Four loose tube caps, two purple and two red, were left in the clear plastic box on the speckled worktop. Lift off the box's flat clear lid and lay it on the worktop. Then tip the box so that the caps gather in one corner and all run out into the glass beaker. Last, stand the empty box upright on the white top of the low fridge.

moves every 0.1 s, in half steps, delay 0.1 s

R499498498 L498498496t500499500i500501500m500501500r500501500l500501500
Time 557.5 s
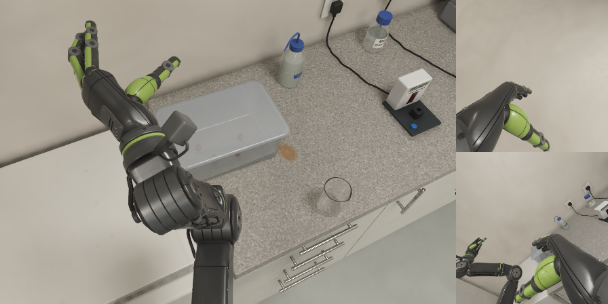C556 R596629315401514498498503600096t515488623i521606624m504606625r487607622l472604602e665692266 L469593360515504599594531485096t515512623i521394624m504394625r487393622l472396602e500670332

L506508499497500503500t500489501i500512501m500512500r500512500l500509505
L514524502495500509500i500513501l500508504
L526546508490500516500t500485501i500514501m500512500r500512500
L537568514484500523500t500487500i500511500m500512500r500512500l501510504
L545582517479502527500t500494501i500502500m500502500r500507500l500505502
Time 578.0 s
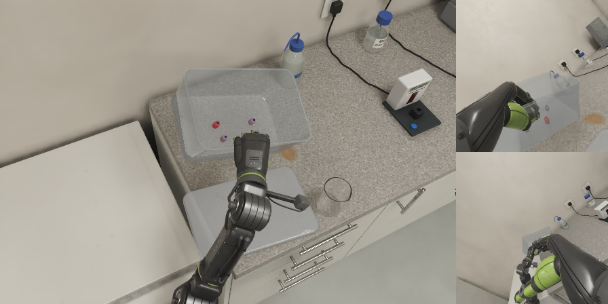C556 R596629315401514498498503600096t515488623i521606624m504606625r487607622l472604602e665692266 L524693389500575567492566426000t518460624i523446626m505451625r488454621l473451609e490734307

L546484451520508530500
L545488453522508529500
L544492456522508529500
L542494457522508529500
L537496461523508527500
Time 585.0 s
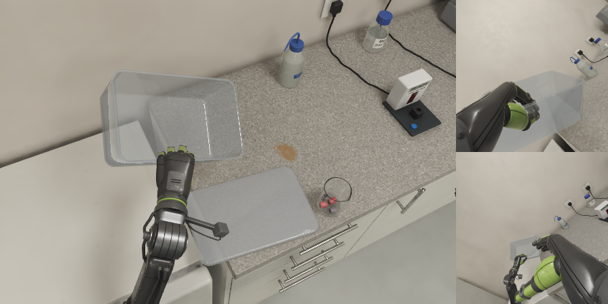C556 R596629315401514498498503600096t515488623i521606624m504606625r487607622l472604602e665692266 L478692377493568573488572431000t517461624i523447626m507451625r488453621l474451609e456736284

L400526473486494473500
L404526467486496473500e489506466
L405526464488496473500t495469484l499500500
L407530463487498471500
L408534461487498471500
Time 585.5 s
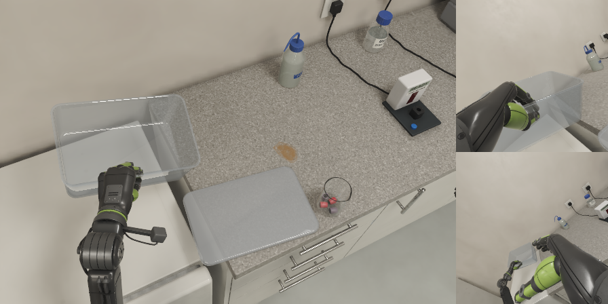C556 R596629315401514498498503600096t515488623i521606624m504606625r487607622l472604602e665692266 L451701370510577563510562422000t517460624i523447626m507451625r488453621l474452609e451737273

L412540461488500473500
L415546464488500474500
L426552472493500484500
L443554482497500493500
L469548490
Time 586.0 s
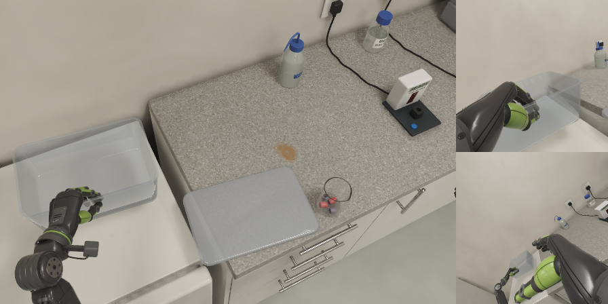C556 R596629315401514498498503600096t515488623i521606624m504606625r487607622l472604602e665692266 L428713360530579554524549416000t517460624i523447626m507451625r488454620l473451609e449737266

L491538495
L500520496
hold
L501496497503500501500
L501496497
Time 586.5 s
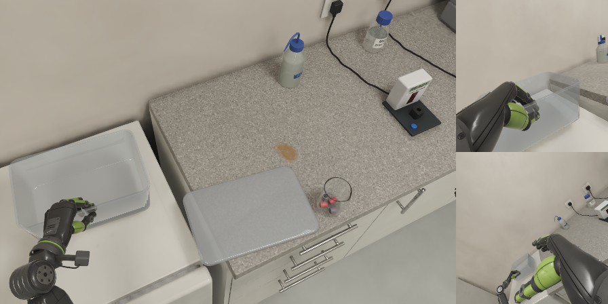C556 R596629315401514498498503600096t515488623i521606624m504606625r487607622l472604602e665692266 L423722359531579554524548416000t517460624i523447626m507451625r488454620l473451609e451739264

hold
hold
hold
L503494497
L505494498
hold
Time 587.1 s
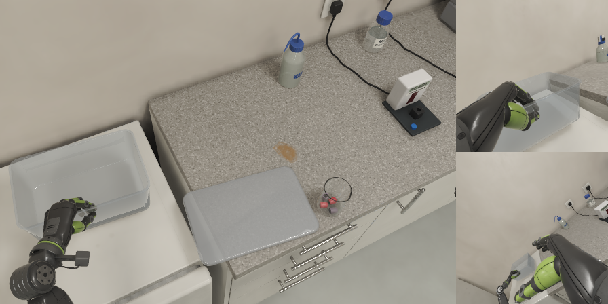C556 R596629315401514498498503600096t515488623i521606624m504606625r487607622l472604602e665692266 L423722359531578554524548416000t517460624i523447626m507451625r488454620l473451609e451739264

Lt496469484i496521490m498511493r500503499
hold
hold
L501510497m497512492r501504498
L501528497499500498500
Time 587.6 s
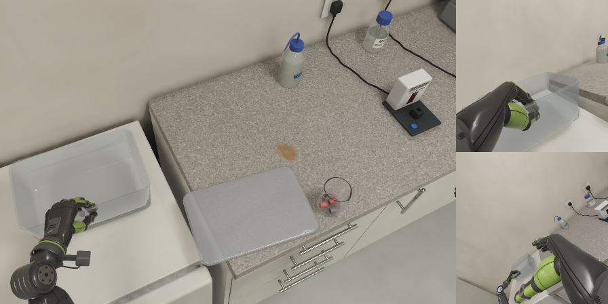C556 R596629315401514498498503600096t515488623i521606624m504606625r487607622l472604602e665692266 L424722359531578554524548416000t518461624i523447626m508451625r488455620l473451609e451739264

L501540497498500495500
L501540497499500494500t495469484m500509494
L503530497
L503520497500500500500
Li496522489m499511493
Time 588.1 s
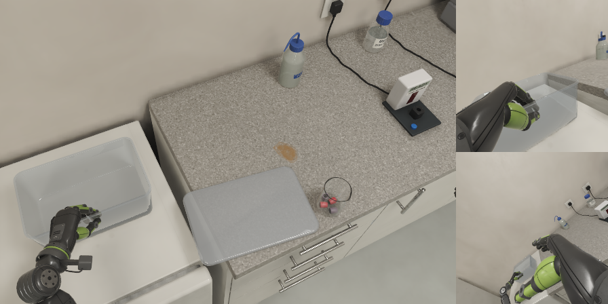C556 R596629315401514498498503600096t515488623i521606624m504606625r487607622l472604602e665692266 L424732359534578553526546415000t518460624i523447626m507451625r488456620l473451609e455742262

L501508497
hold
Lm502508496
Lt498477490i497517492m502506497r501502499
Lt498492497i499506498m501502499r500501500
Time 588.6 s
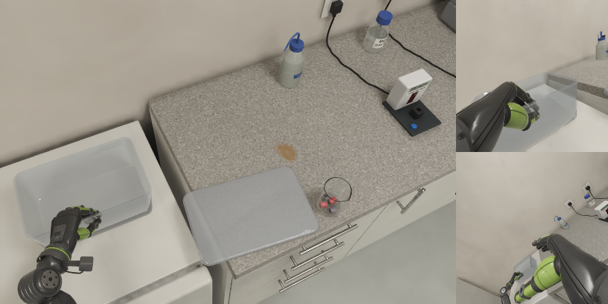C556 R596629314401514498498503600096t515488623i521606624m504606625r487607622l472604602e665692266 L424732359534578553526546415000t517460624i522446626m502452624r488456620l473451609e455742262

Lt500501500i501499500m499500499r500499500l500499500
L499506498t500504500i503497500m499497499r500497500l500496500
Lt500505500i501495500m499495500r500496500l500495500
L502502499t498518500i500486500m498480500r499475501l498480501
L501492497t497529500i499478499m500472501r499464502l499470501
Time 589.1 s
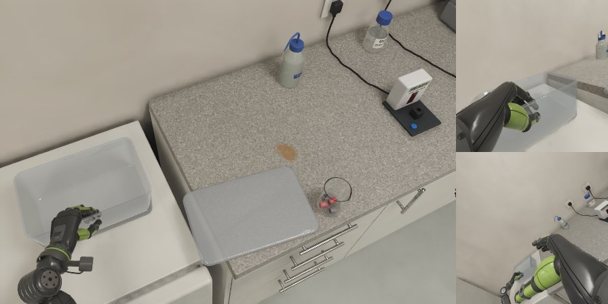C556 R596629315401514498498503600096t515488623i521606624m504606625r487607622l472604602e665692266 L424733359534578553526546415002t518463624i523443626m502449624r488452621l473448609e455742262

L501470497i499475499m501471501r499471501l499472501e493494510
L500446496i499482499m502483500r500486500l501480499e484486514
L500420489502498504500m502491500r501492499l501491499e476480511
L496406482507498510500l501495499
L494412468515496518500
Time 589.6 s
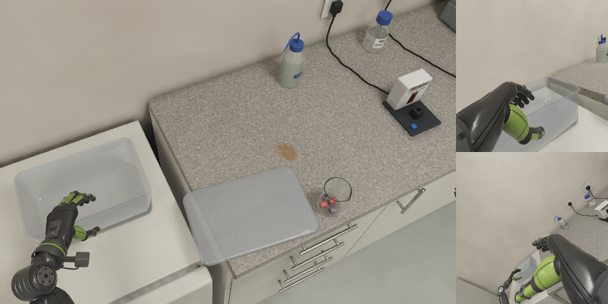C556 R596629315401514498498503600096t515488623i521606624m504606625r487607622l472604602e665692266 L423723358533578553526546415061t515492624i521415625m503416625r487419622l472414610e452740264

L493428455520492524500
L491438451521492528500t500500501
L491446456520494526500
L493460466516496521500
L495470478511496515500
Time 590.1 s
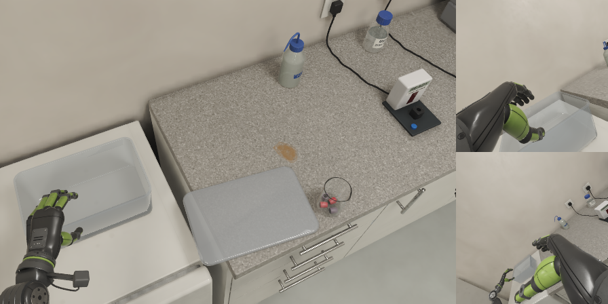C556 R596629314401514498498503600096t515488623i521606624m504606625r487607622l472604602e665692266 L421704348512573567519565426063t515492624i521414625m503414625r488414622l472412609e451740260

L500484489505498506500
hold
L501498497
hold
hold
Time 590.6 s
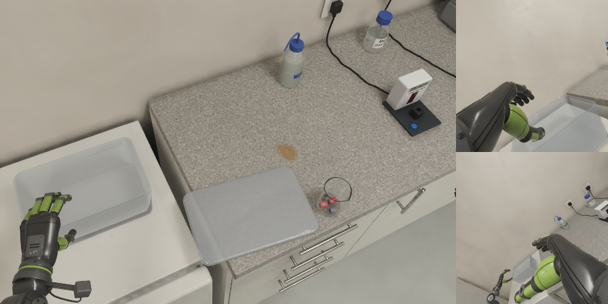C556 R596629315401514498498503600096t515488623i521606624m504606625r487607622l472604602e665692266 L420700346506570571515569430063t515492625i521414625m503414625r488414622l472412609e452740259

hold
hold
hold
hold
hold
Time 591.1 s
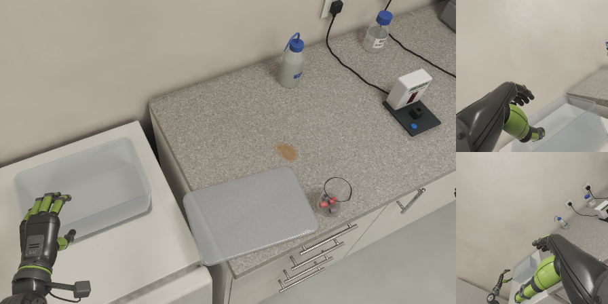C556 R596629315401514498498503600096t515488623i521606624m504606625r487607622l472604602e665692266 L419700346506570571515569430063t515492625i521414625m503414625r488414622l472412609e452740259

hold
hold
hold
hold
hold
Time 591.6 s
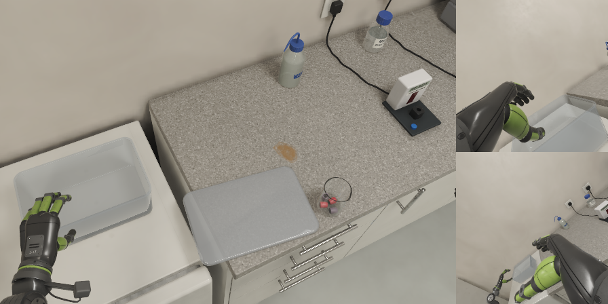C556 R596629315401514498498503600096t515488623i521606624m504606625r487607622l472604602e665692266 L419700346506570571515569430063t515492625i521414625m503414625r488414622l472412609e452740259

done
